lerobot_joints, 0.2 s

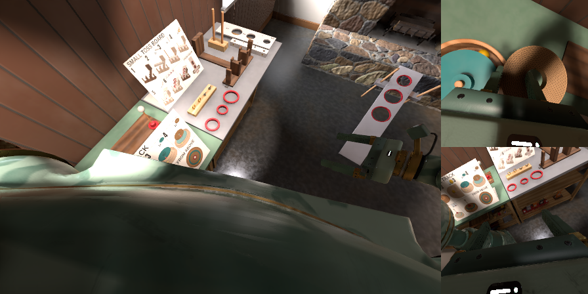R joints -29 52 20 126 118 -71 150, 318 -280 334, 36 73 -58, 87 -49 -7, 110. L joints -49 79 -75 105 -16 -82 52, -171 547 141, 9 52 -85, 99 -14 2, 47. Torso joints 524. Base. Camera 78 13 738, 39 9 -92, 22 -97 0
{"right_j1.pos": -28.8, "right_j2.pos": 52.4, "right_j3.pos": 20.4, "right_j4.pos": 126.4, "right_j5.pos": 117.6, "right_j6.pos": -71.4, "right_j7.pos": 149.8, "right_grip.pos": 100, "left_j1.pos": -48.9, "left_j2.pos": 78.5, "left_j3.pos": -75.1, "left_j4.pos": 105.4, "left_j5.pos": -16.0, "left_j6.pos": -81.7, "left_j7.pos": 52.3, "left_grip.pos": 43, "t1.pos": 524.0, "forward.pos": 0.0, "left.pos": 0.0, "turn_left.pos": 0.0}

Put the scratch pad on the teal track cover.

{"right_j1.pos": -28.8, "right_j2.pos": 52.6, "right_j3.pos": 20.7, "right_j4.pos": 126.5, "right_j5.pos": 117.7, "right_j6.pos": -71.4, "right_j7.pos": 150.0, "right_grip.pos": 100, "left_j1.pos": -49.8, "left_j2.pos": 74.6, "left_j3.pos": -79.3, "left_j4.pos": 102.3, "left_j5.pos": -14.9, "left_j6.pos": -83.0, "left_j7.pos": 61.4, "left_grip.pos": 34, "t1.pos": 522.2, "forward.pos": 0.1, "left.pos": -0.1, "turn_left.pos": 0.0}
